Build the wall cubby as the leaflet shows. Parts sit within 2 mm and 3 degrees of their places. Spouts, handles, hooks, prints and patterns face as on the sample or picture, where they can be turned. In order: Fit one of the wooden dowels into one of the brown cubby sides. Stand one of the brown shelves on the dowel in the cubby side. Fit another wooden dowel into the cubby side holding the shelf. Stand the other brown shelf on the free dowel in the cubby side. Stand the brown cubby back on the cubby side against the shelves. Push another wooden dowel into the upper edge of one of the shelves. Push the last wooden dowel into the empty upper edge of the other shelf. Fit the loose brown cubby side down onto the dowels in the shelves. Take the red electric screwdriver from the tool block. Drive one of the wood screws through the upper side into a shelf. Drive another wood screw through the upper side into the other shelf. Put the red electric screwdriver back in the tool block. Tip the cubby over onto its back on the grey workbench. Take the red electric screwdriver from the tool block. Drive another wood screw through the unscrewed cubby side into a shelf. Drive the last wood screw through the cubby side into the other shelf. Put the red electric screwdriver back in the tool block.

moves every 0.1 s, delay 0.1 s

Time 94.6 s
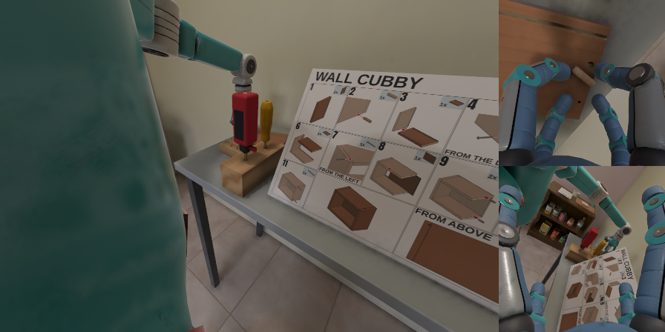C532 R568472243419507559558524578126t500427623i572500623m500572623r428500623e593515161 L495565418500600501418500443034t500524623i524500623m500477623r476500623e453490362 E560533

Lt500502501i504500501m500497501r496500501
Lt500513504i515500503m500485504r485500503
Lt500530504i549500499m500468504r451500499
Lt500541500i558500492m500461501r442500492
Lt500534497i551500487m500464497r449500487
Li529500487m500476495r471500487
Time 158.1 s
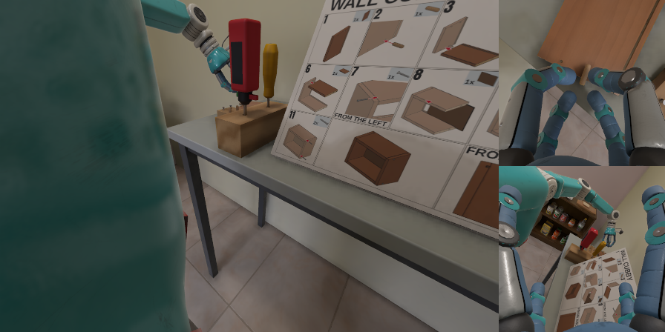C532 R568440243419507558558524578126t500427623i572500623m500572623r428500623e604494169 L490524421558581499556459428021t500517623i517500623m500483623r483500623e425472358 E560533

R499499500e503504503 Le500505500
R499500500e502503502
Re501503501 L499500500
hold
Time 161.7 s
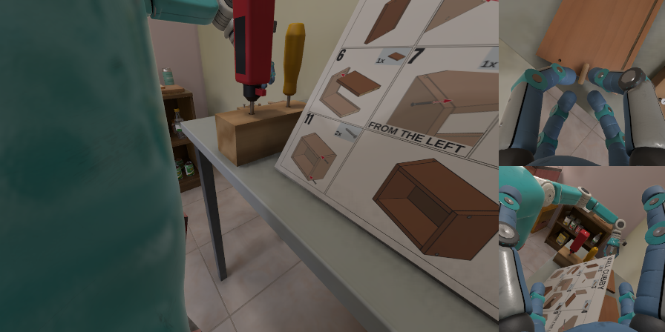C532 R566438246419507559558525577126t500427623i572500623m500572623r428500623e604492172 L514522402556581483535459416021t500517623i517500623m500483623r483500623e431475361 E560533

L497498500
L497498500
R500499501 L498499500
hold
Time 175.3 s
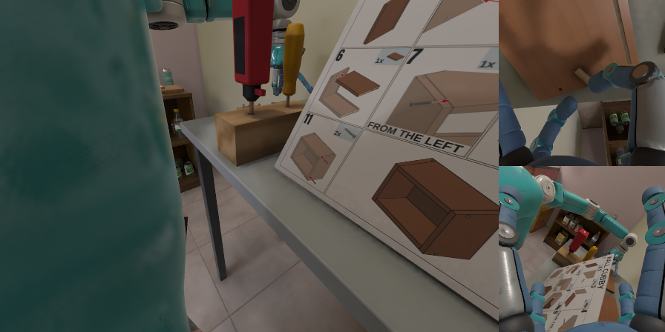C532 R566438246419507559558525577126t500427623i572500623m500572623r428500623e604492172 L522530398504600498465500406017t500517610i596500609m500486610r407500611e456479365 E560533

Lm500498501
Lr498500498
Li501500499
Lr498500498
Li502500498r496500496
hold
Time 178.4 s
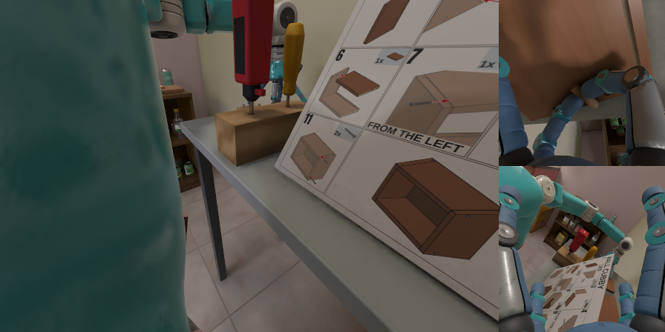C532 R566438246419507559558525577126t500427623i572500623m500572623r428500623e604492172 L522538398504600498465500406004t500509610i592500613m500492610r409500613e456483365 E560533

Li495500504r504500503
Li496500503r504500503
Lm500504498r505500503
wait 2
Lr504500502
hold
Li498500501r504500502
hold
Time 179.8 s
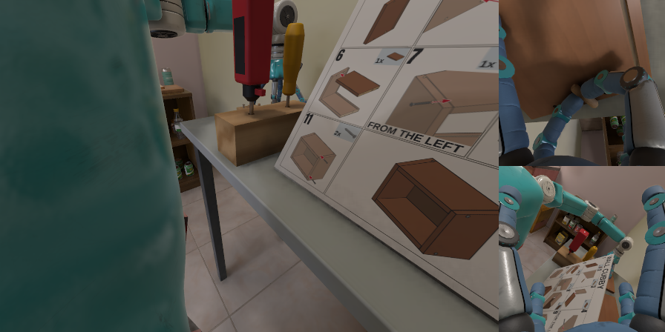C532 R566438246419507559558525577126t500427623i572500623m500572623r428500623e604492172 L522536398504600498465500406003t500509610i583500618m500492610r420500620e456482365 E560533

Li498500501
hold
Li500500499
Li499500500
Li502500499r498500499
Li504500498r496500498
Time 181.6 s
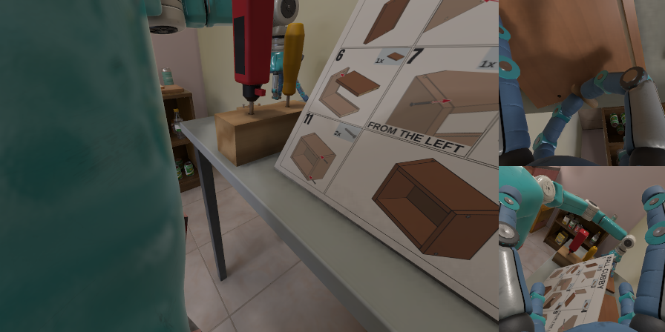C532 R566438246419507559558525577126t500427623i572500623m500572623r428500623e604492172 L522531398504600498464500407003t500508610i586500617m500492610r413500617e455479365 E560533

L498488496500510500500
L498495494500513500500
L497499494500514500500
L497499494500514500500
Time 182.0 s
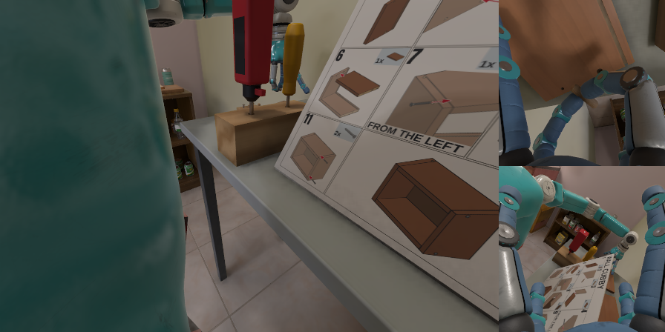C532 R566438246419507559558525577126t500427623i572500623m500572623r428500623e604492172 L521527396504600498450501414003t500508610i586500617m500492610r414500617e454478365 E560533

L498498494500514500500
L498498494501514500500
L497499494501514500500
L497499494500514500500
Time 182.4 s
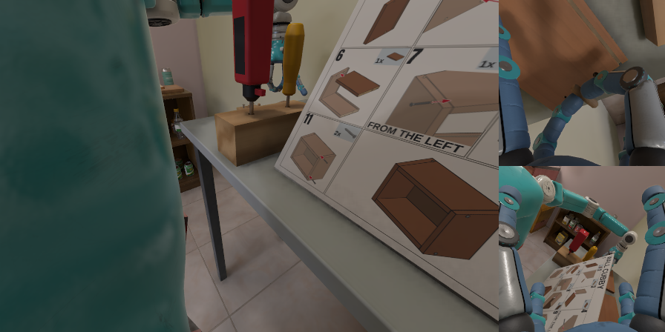C532 R566438246419507559558525577126t500427623i572500623m500572623r428500623e604492172 L520527393504600498430501428003t500508610i586500617m500492610r414500617e452477365 E560533

L497498494500514500500
L497498494501514500500
L497498494501514500500
L498499494500514500500
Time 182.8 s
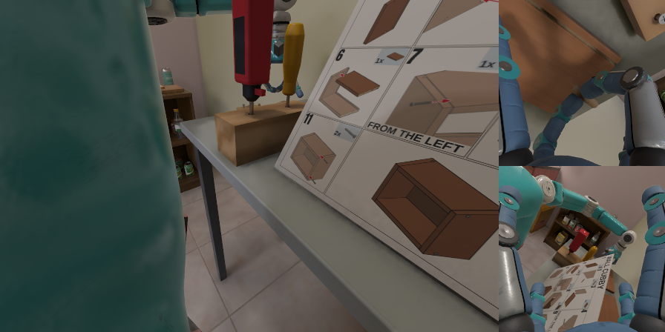C532 R566438246419507559558525577126t500427623i572500623m500572623r428500623e604492172 L519527391503600498418502442003t500508610i586500617m500492610r414500617e450477365 E560533

L498499494500514500500e497495500
L497499494500514500500
L497498494501514500500
L497498493501514500500
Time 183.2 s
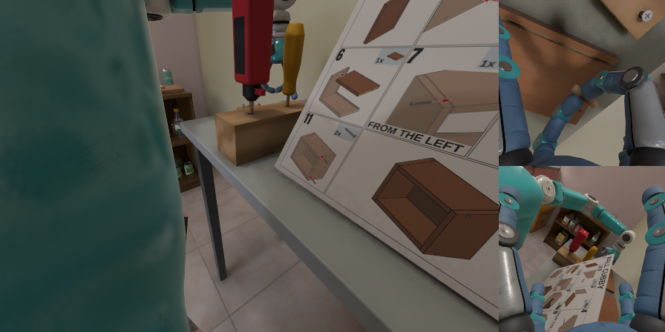C532 R566438246419507559558525577126t500427623i572500623m500572623r428500623e604492172 L518527389503600498408502461003t500508610i586500617m500492610r414500617e449475365 E560533

L497498494500514500500
L497498494500514500500
L498499494500514500500
L498499494501514500500
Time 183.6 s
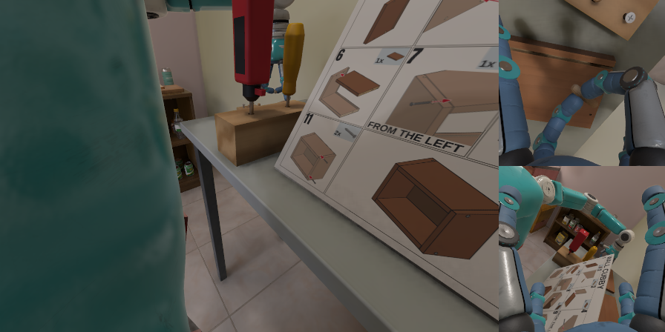C532 R566438246419507559558525577126t500427623i572500623m500572623r428500623e605492172 L518527386502600498402502482003t500508610i586500617m500492610r414500617e447475365 E560533

L497498494501514500500
L497498494500514500500
L498498494500514500500
L498498494501514500500
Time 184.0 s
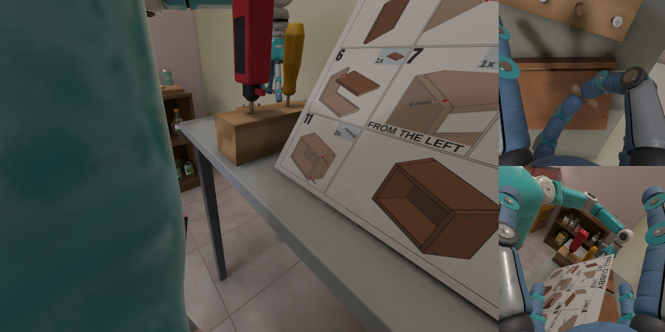C532 R566438246419507559558525577126t500427623i572500623m500572623r428500623e605492172 L517527384502600498400502503003t500508610i586500617m500492610r414500617e446474364 E560533

L497498494501513500500
L497499494500514500500
L497499494500514500500
L498498494500514500500
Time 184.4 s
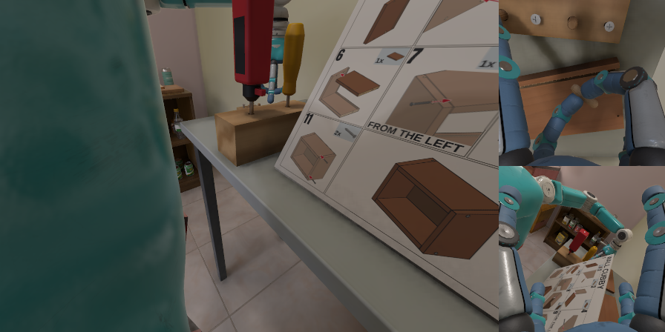C532 R566438246419507559558525577126t500427623i572500623m500572623r428500623e605492172 L516527381501600498403502524003t500508610i586500617m500492610r414500617e445474364 E560533

L498498493501514500500
L497499494501514500500
L497499494500514500500
L497498494500514501500
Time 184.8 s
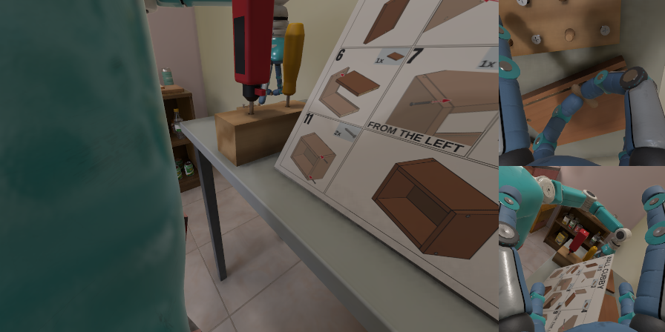C532 R566438246419507559558525577126t500427623i572500623m500572623r428500623e605492172 L515526378501600498411502546003t500508610i586500617m500492610r414500617e443473364 E560533

L497498494501514501500
L497498494501514500500
L497499494500513500500
L498499494500514500500
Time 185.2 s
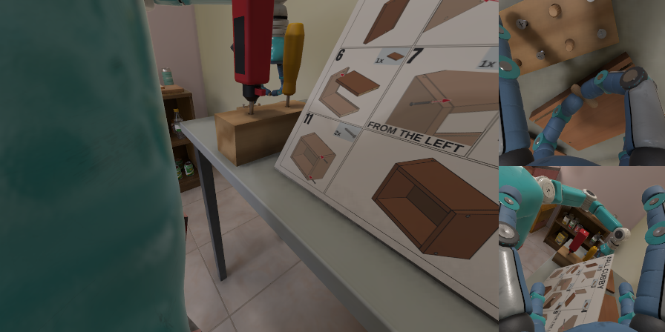C532 R566438246419507559558525577126t500427623i572500623m500572623r428500623e605492172 L514526376500600499422501562003t500508610i586500617m500492610r414500617e442472364 E560533

L498498494500514500500
L498498494501514500500
L497498493501514500500
L497499494500513500500
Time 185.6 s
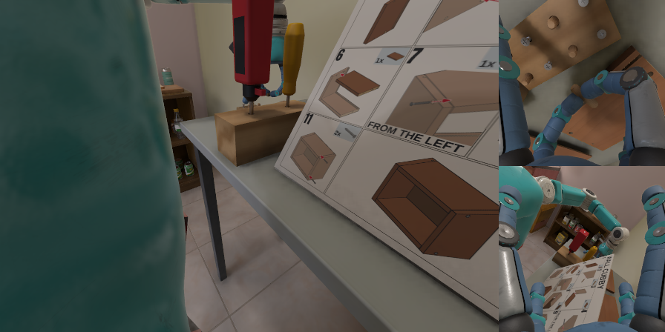C532 R566438246419507559558525577126t500427623i572500623m500572623r428500623e605492172 L513526374500600500437500577003t500508610i586500617m500492610r414500617e441472364 E560533

L497499495500512500500
L498499496500510500500
L499498497
hold
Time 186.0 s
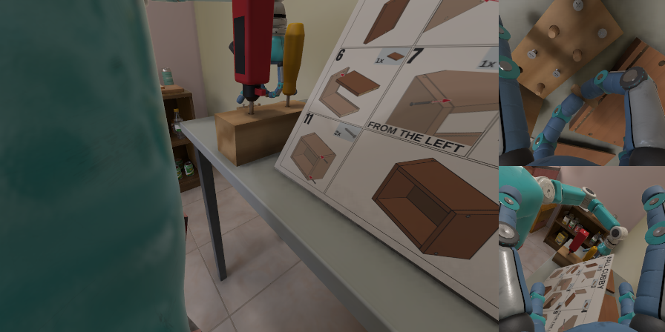C532 R566438246419507559558525577126t500427623i572500623m500572623r428500623e605492172 L512526372500600500450500587003t500508610i586500617m500492610r414500617e440471363 E560533

hold
hold
Li502500499r499500499
hold
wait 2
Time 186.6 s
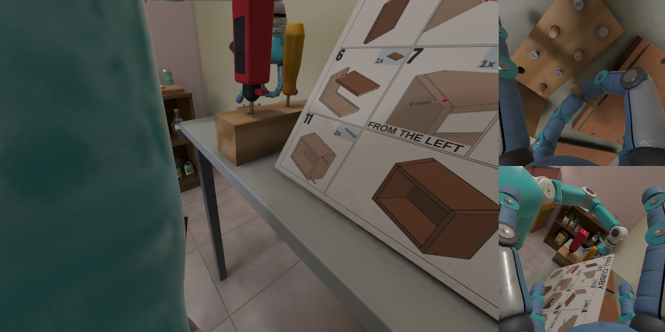C532 R566438246419507559558525577126t500427623i572500623m500572623r428500623e605492172 L512526372500600500450500586003t500508610i587500616m500492610r416500618e440471363 E560533

Li501500499r498500499
Li501500499r498500499
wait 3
Li501500499r499500499
hold
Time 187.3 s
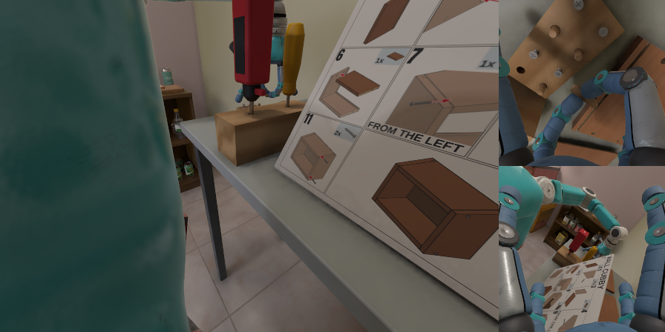C532 R566438246419507559558525577126t500427623i572500623m500572623r428500623e605492172 L512526372500600500450500586003t500508610i588500615m500492610r415500617e440471363 E560533

Li502500498
Li503500498r498500499
Li503500497r498500499
Li503500497
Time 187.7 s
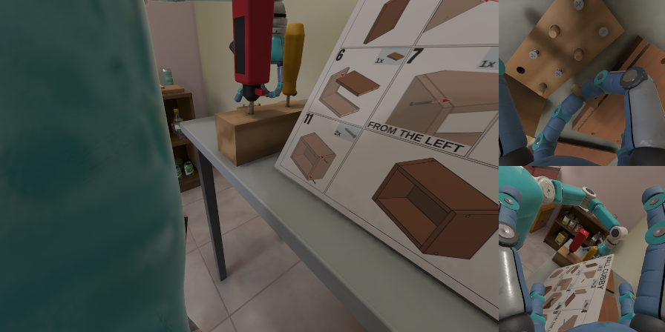C532 R566438246419507559558525577126t500427623i572500623m500572623r428500623e605492172 L512526372500600500450500586003t500508610i591500613m500492610r415500618e440471363 E560533

hold
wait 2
Li504500497r499500499
hold
hold
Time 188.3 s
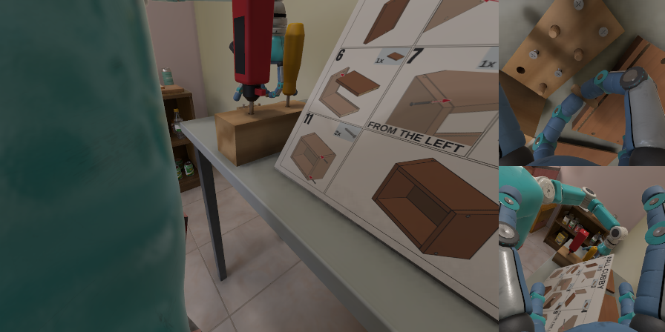C532 R566438246419507559558525577126t500427623i572500623m500572623r428500623e605492172 L512526372500600500450500586003t500508610i594500610m500492610r415500618e440471363 E560533

Li503500497r498500499
Lr498500499
hold
Li501500499
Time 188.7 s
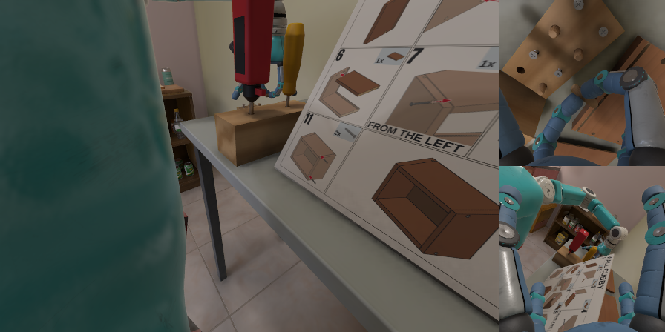C532 R566438246419507559558525577126t500427623i572500623m500572623r428500623e605492172 L512526372500600500450500586003t500508610i596500608m500492610r415500618e440471363 E560533

hold
hold
Lr499500499
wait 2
Lr498500499
Lr498500499
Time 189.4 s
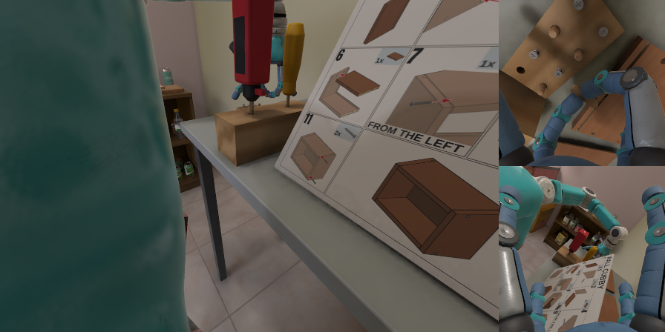C532 R566438246419507559558525577126t500427623i572500623m500572623r428500623e605492172 L512526372500600500450500586003t500508610i596500608m500492610r418500619e440471363 E560533

hold
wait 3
Lr499500499
hold
hold
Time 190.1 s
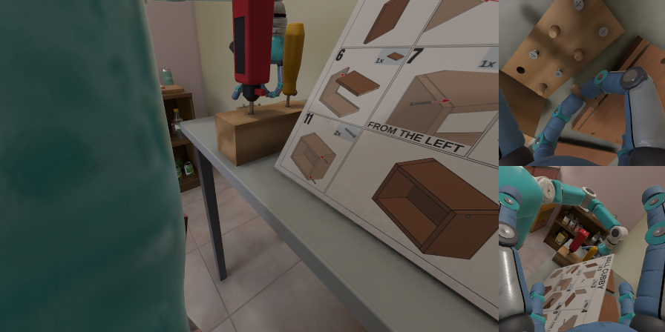C532 R566438246419507559558525577126t500427623i572500623m500572623r428500623e605492172 L512526372500600500450500586003t500508610i596500608m500492610r417500619e440471363 E560533

Lr498500499
Lr498500499
hold
hold
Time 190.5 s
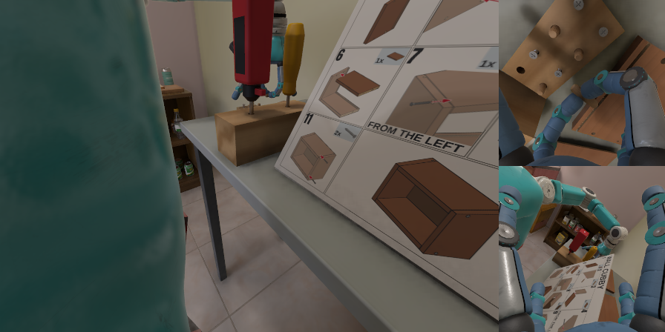C532 R566438246419507559558525577126t500427623i572500623m500572623r428500623e605492172 L512526372500600500450500586003t500508610i596500608m500492610r416500618e440471363 E560533

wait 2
L500504500501501500500
L500510501
L500512501
L500510501500501499500
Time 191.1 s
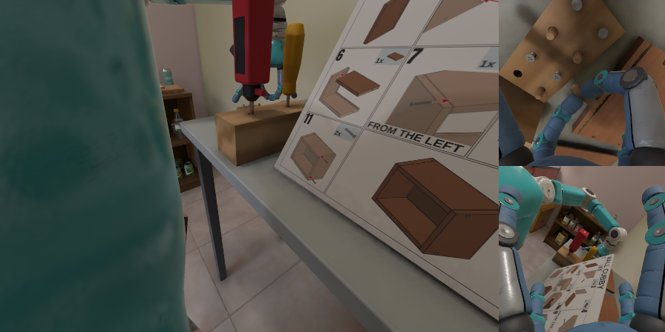C532 R566438246419507559558525577126t500427623i572500623m500572623r428500623e605492172 L513529372500600500451500587003t500508610i596500608m500492610r416500618e441473364 E560533

L499508500
L499507500500500500500
hold
hold
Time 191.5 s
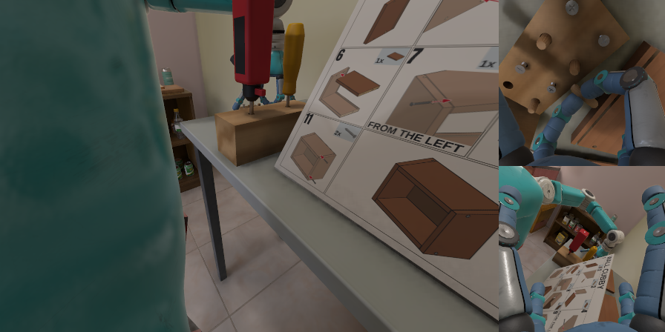C532 R566438246419507559558525577126t500427623i572500623m500572623r428500623e605492172 L513533372500600500451500587003t500508610i596500608m500492610r416500618e441474363 E560533

hold
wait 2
L500500500
L500501499
L499502499
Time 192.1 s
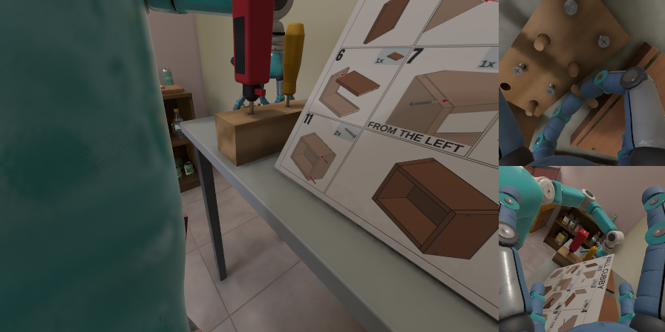C532 R566438246419507559558525577126t500427623i572500623m500572623r428500623e605492172 L513534372500600500451500587003t500508610i596500608m500492610r416500618e441475363 E560533

L499502500
L499501500
L499501500
L499501499
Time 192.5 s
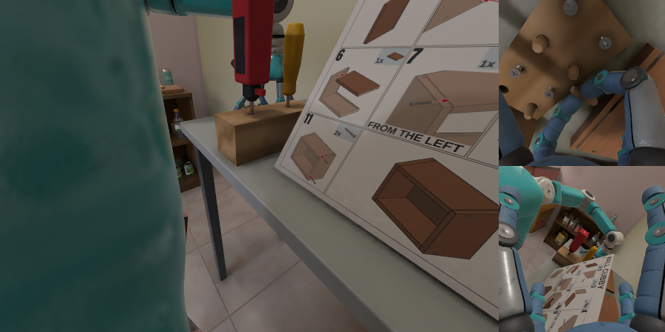C532 R566438246419507559558525577126t500427623i572500623m500572623r428500623e604492172 L513534372500600500451500587003t500508610i596500608m500492610r416500618e441475364 E560533

hold
hold
hold
hold
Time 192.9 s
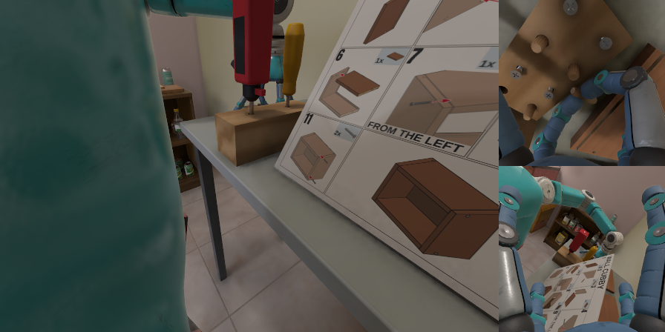C532 R566438246419507559558525577126t500427623i572500623m500572623r428500623e604492172 L513535372500600500451500587003t500508610i596500608m500492610r416500618e441475364 E560533

hold
hold
hold
hold
